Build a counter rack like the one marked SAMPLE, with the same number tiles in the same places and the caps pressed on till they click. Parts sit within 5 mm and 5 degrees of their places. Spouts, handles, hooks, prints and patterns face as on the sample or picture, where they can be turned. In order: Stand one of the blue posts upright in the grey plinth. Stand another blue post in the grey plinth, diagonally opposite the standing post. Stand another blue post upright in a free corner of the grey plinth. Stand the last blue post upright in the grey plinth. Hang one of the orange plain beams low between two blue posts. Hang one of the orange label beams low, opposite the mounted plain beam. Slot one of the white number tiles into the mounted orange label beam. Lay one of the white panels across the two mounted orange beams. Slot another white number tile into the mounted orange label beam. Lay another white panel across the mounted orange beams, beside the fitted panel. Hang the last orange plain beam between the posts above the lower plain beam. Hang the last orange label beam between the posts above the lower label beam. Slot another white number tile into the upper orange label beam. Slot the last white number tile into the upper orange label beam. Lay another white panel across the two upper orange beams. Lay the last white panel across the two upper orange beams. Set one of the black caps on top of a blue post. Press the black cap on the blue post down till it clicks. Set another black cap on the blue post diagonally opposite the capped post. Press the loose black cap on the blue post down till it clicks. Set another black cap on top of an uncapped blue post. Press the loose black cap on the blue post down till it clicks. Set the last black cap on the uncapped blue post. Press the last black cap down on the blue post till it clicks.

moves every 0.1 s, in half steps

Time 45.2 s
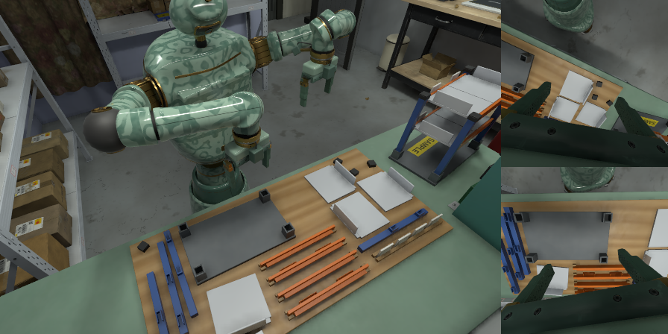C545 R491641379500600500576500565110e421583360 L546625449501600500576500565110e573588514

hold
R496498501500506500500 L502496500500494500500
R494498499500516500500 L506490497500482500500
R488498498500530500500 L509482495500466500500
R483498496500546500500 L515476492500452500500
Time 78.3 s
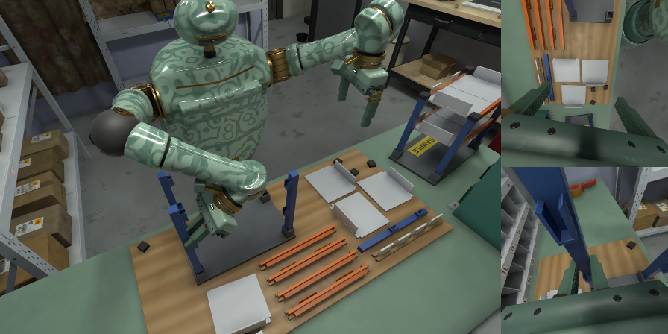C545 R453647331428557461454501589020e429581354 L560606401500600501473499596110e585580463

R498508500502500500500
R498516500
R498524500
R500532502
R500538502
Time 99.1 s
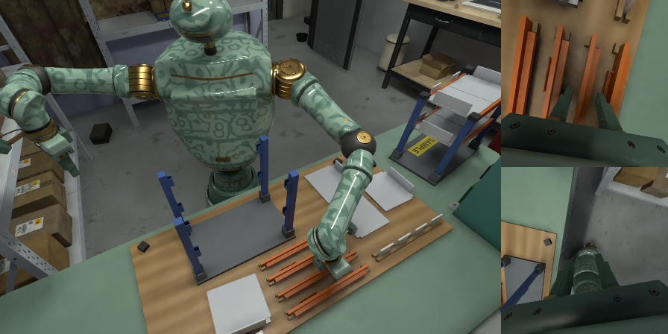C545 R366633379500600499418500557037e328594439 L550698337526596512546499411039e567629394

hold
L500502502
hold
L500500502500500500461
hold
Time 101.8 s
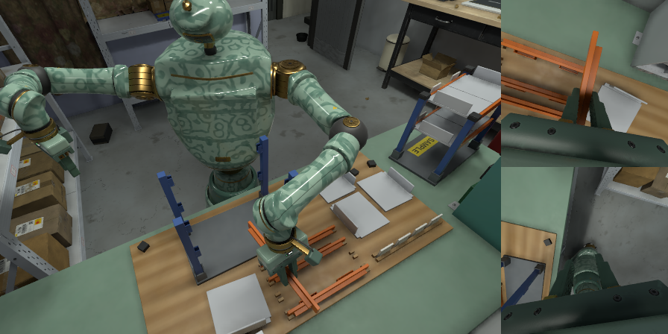C545 R366633379500600499418500557037e328594439 L513667316515596476415501448018e554610384

L444466475498562500500
L444464473500562500500
L446464473500562500500
L447466479500562500500
L449470495500562502500
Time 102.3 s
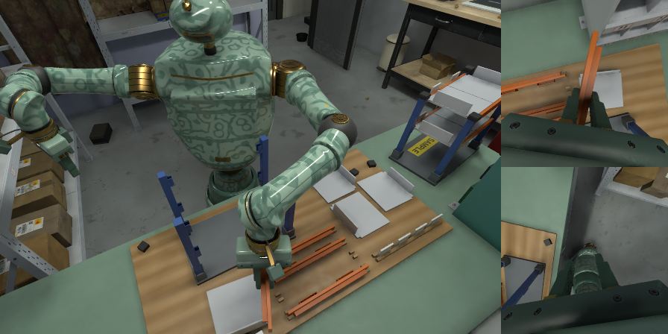C545 R366633379500600499418500557037e328594439 L499658309501596471400502503018e546606381

L453478514500562502500
L459488538500562500500
L465496553500562500500
L466498561500562500500
L466498565500562500500
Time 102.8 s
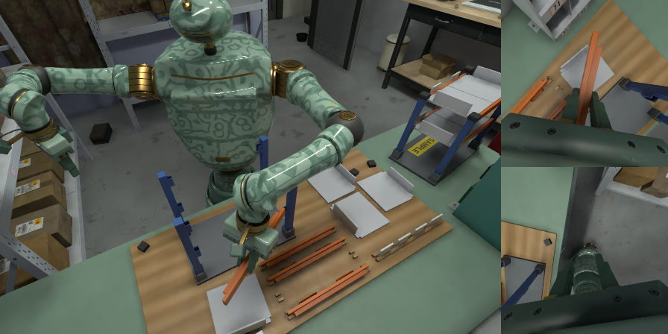C545 R366633379500600499418500557037e328594439 L488656321485596475418502557018e550605382

L466500565502562500500
L468500565502560500500
L470500562502552500500
L473502558502540500500
L480504545502524500500
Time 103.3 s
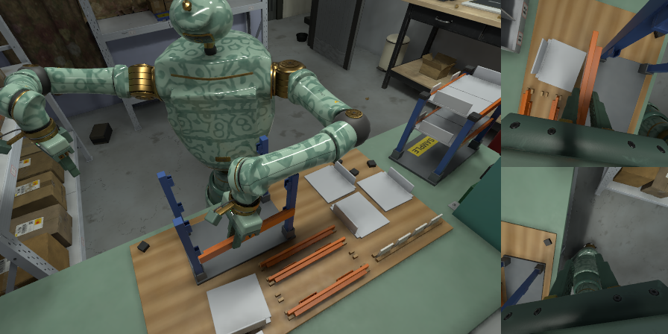C545 R366633379500600499418500557037e328594439 L480657337476596485452502588018e554605384

L486504530502510502500
L492502515
L499500504500500500500
L500498502
hold
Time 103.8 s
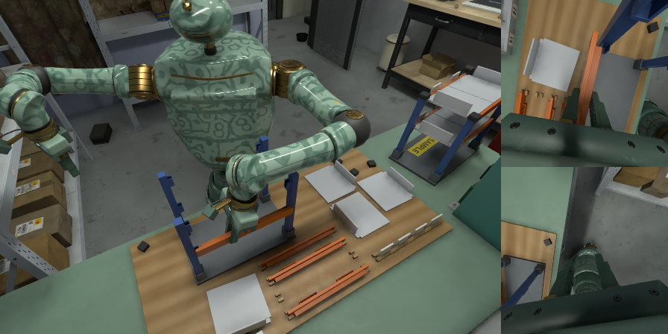C545 R366633379500600499418500557037e328594439 L478657340475596486454501589018e555606384

hold
L499498504
L497496508500502498500
L492496515
L490496519
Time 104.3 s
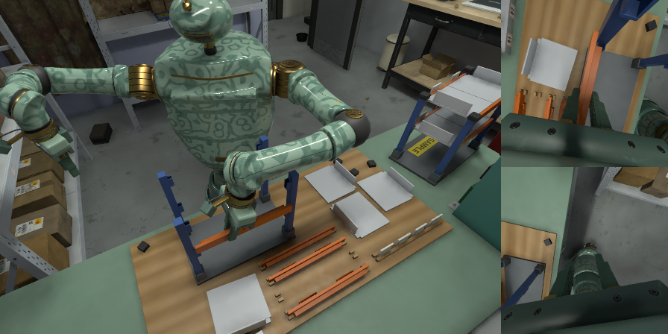C545 R366633379500600499418500557037e328594439 L477657342476596487455501589018e554605384

L489498522
L491502521
L492510515502500500500
L497518508
L501526504
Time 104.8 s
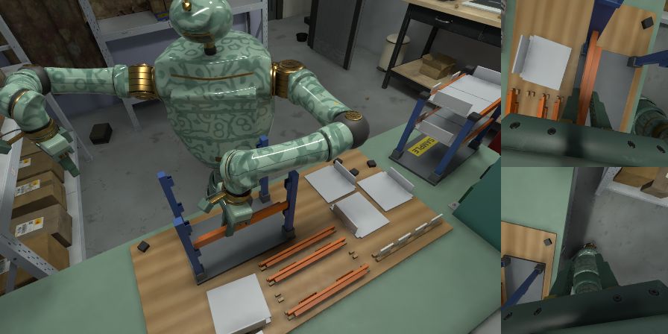C545 R366633379500600499418500557037e328594439 L475660345476596487455501589018e554606384

L502530502
L500530502
L500526500
L500516500
hold
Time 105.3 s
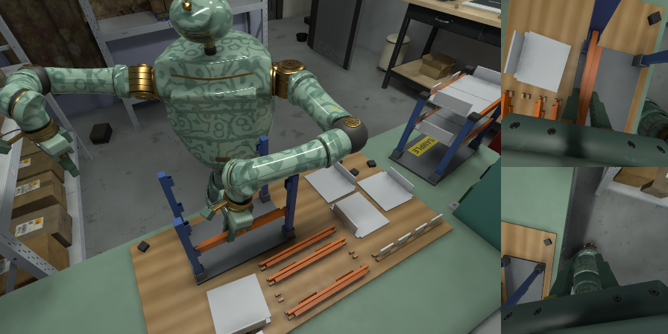C545 R366633379500600499418500557037e328594439 L475666345476596487455501589018e554610384

L500500502500500500500
hold
L500500502500500500517
hold
hold
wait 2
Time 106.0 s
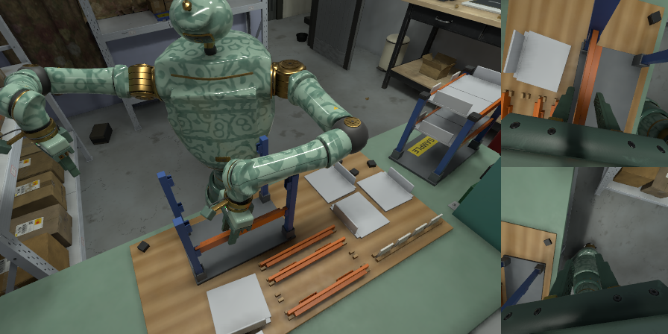C545 R366633379500600499418500557037e328594439 L475666346476596487455501589035e554611384

L500488500
L502474500
L514456496500500498500
L531440490501500496500
L558434480503500494500
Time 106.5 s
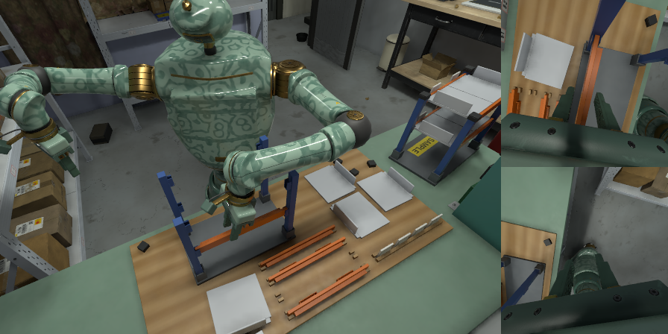C545 R366633379500600499418500557037e328594439 L478658344477597487455501589035e556605384

L587440471505500493504
L602466465505500491500
L602498465505500489500
L599534467505498489500
L595564468505498489500
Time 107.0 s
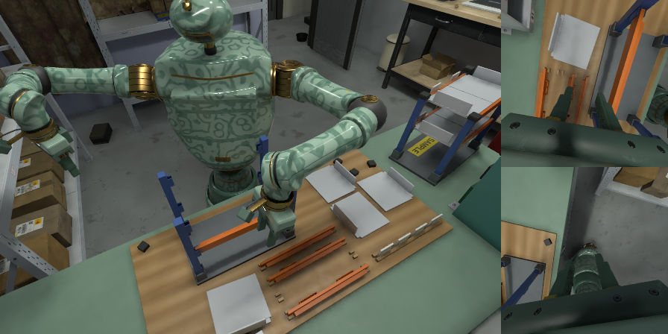C545 R366633379500600499418500557037e328594439 L503653335485599491454501589039e565600390

L595580468505500489500
L595582470505500489500
L593582470505498489500
L593584470505498489500
L593582468505500489500
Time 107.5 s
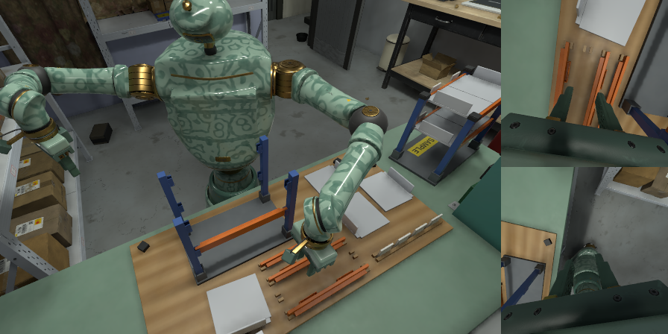C545 R366633379500600499418500557037e328594439 L529675327495600497454500589039e567609391

L589578470505500489500
L574566476503500490500
L550546483
L527524490499498496500
L510508497
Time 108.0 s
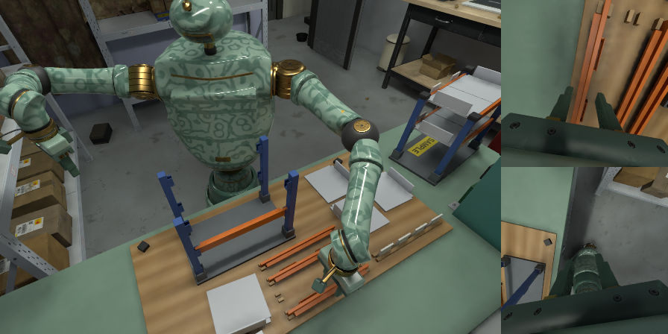C545 R366633379500600499418500557037e328594439 L546690321501600500454501589039e564616389

hold
hold
L500510500
L500522498
L498538498
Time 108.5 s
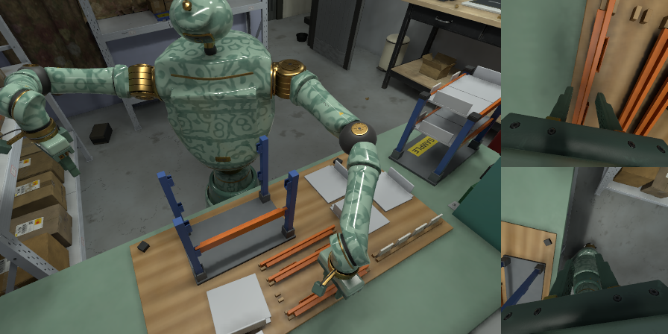C545 R366633379500600499418500557037e328594439 L546694321502600500454501589039e563618389

L498546500498502500500
L500538500
L500524500
L500510500
hold
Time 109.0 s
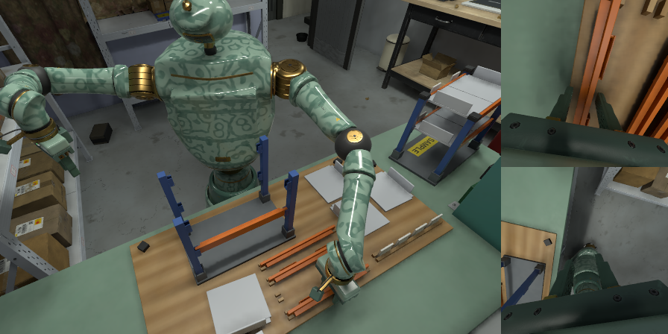C545 R366633379500600499418500557037e328594439 L546701321502600499454502589039e561622388

hold
L500498502500500500461
hold
hold
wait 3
L500492500
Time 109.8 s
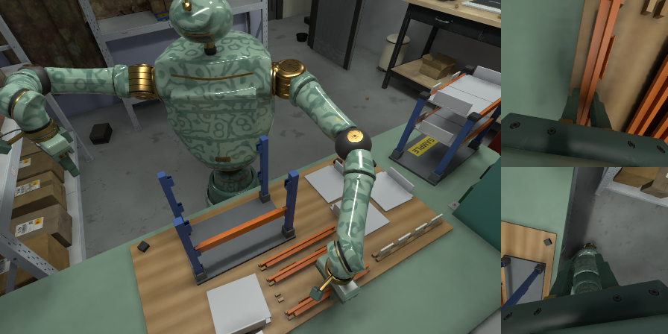C545 R366633379500600499418500557037e328594439 L546701321502600499454502589018e561622388

L500480500
L498460502
L493442507
L478420517
L463404529
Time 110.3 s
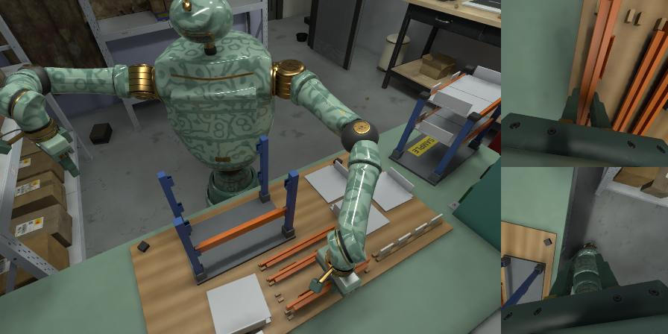C545 R366633379500600499418500557037e328594439 L544689322502600499454502589018e565615390

L451394539
L445394543
L441392544
L441390544
L441390544
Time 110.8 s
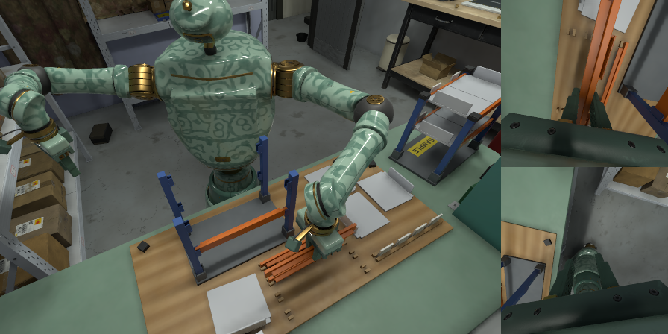C545 R366633379500600500418500557037e328594439 L530661333502600498454502589018e570600393

L441390544
L441390546502502500500
L441392546
L439392544
L439392544
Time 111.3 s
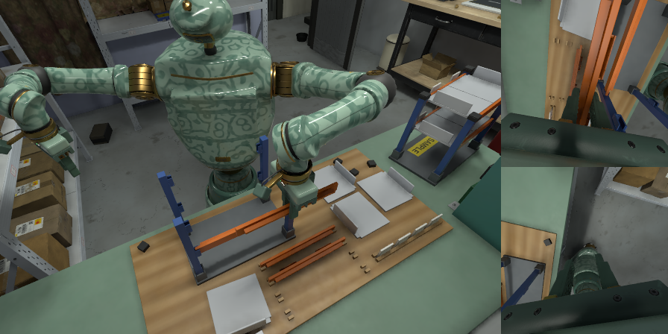C545 R366633379500600499418500557037e328594439 L514633344502600499454502589018e566585395

L441394544
L441406546
L439450546
L437500546
L436550549
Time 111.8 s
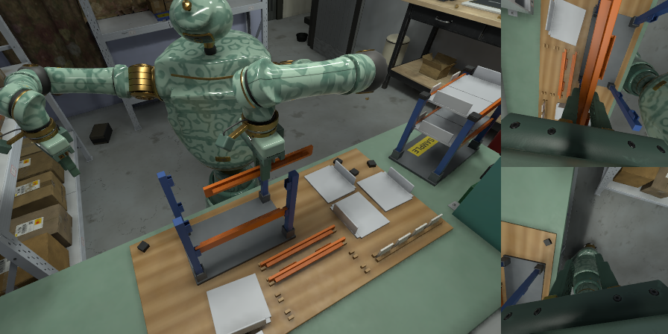C545 R366633379500600499418500557037e328594439 L498616356502600499454502589018e558575394

L436580551
L434594551
L434598551e475564461
L434598551e465568462
L436596551500502502500
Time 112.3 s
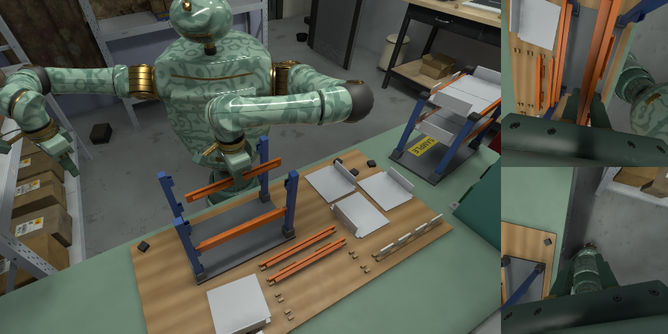C545 R366633379500600499418500557037e328594439 L481640369501600499454502589018e551589385

L447586545
L460574537500500502500
L475552525
L488530514
L497512506
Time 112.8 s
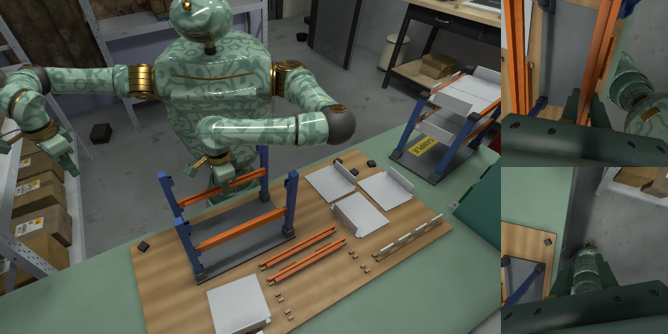C545 R366633379500600499418500557037e328594439 L471657378500600499455501589018e544600381

hold
hold
hold
L499498504
L497498508
L492498515
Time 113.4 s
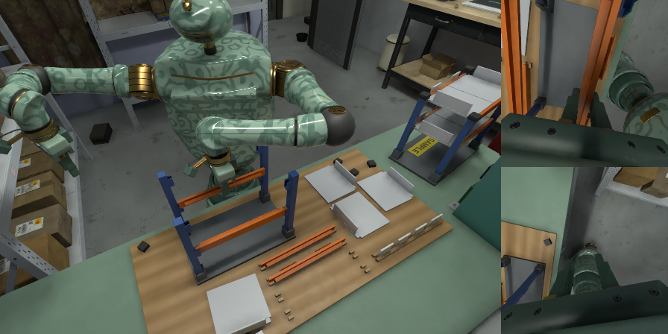C545 R366633379500600499418500557037e328594439 L471658379500600499455501589018e543600380

L489498522
L491500521
L492504517
L495512511
L499520506
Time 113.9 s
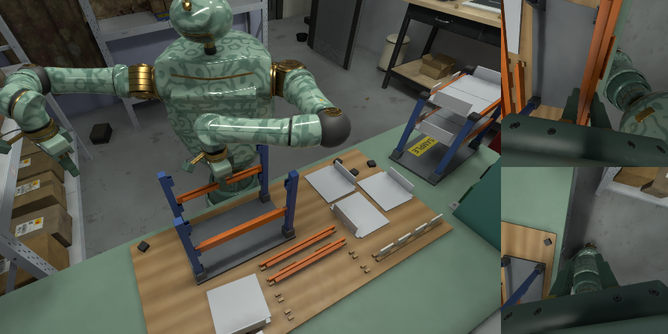C545 R366633379500600499418500557037e328594439 L468659383500600499455501589018e541601380

L500526502
L500530502
L500528502
L500522502
L500512500
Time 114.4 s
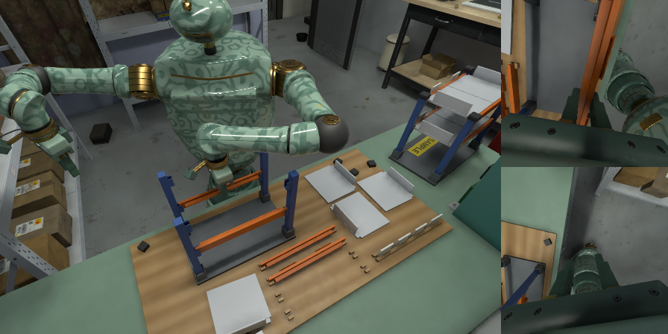C545 R366633379500600499418500557037e328594439 L468666384500600499455501589018e541606379

hold
hold
L500500502500500500517
hold
hold
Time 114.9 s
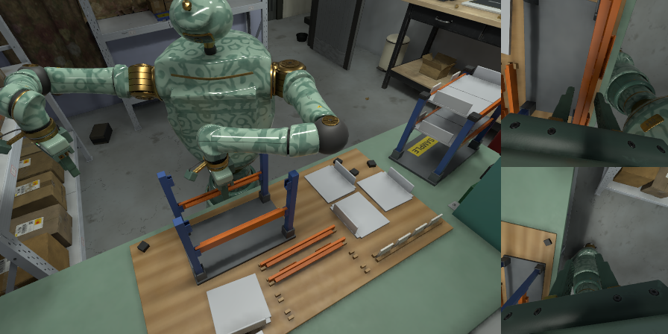C545 R366633379500600499418500557037e328594439 L468667384500600499455501589035e541606379

L500490500
L500474500
L500448500
L500418500
L502392500
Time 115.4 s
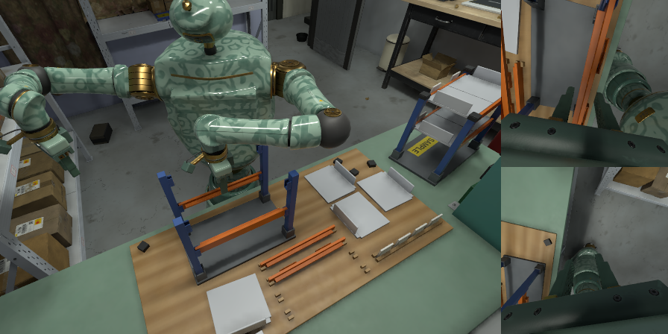C545 R366633379500600499418500557037e328594439 L468656383500600499455501589035e541599380

L500376500
L502372500
L506372501500500500490
L530398496
L563432490498500502500
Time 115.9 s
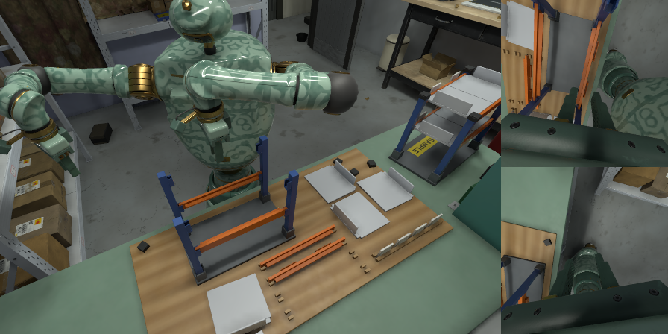C545 R365633379500600499418500557037e328594439 L471625382500600499455501589025e543580386

L595464484499500504500
L618486479497500506500
L628498477497500506500
L630500477497500506500
L630500477497498504500
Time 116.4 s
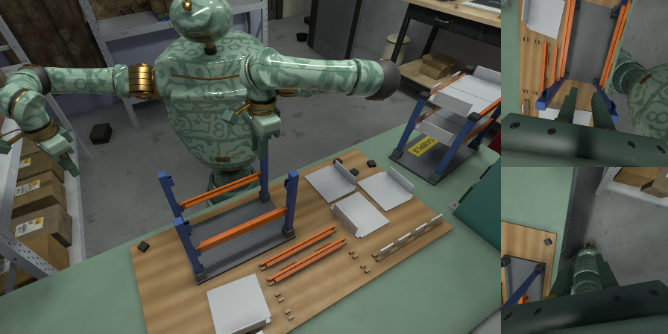C545 R366633379500600499418500557037e328594439 L501620377494600496455501589025e571582400

L630502477497498504500
L630502477497500504500
L632500477497500504500
L630502477497500504500
L630506477497498504500
